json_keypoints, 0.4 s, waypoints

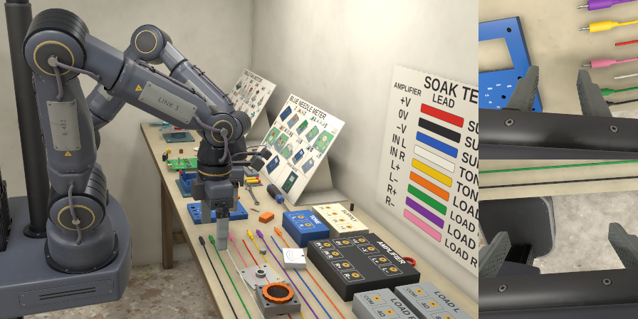R 320 -301 168, 0 0 -100, 0 -100 0, 110. L 463 2 77, 0 0 -100, -26 -97 0, 42. Base. Camera 69 -1171 646, 31 89 -34, 95 -32 3
{"right": {"points": [320.7, -301.7, 288.1, 320.6, -236.4, 168.3, 320.4, -366.4, 168.0]}, "left": {"points": [462.7, 1.3, 197.5, 454.8, -28.4, 77.4, 470.9, 31.8, 77.6]}, "base": [0.0, 0.0, 0.000]}

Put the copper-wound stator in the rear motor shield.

{"right": {"points": [321.0, -300.8, 288.2, 320.9, -235.7, 168.2, 320.8, -365.7, 168.2]}, "left": {"points": [463.1, 3.0, 197.2, 455.3, -27.3, 77.2, 471.0, 33.0, 77.1]}, "base": [-8.8, -90.7, -0.010]}
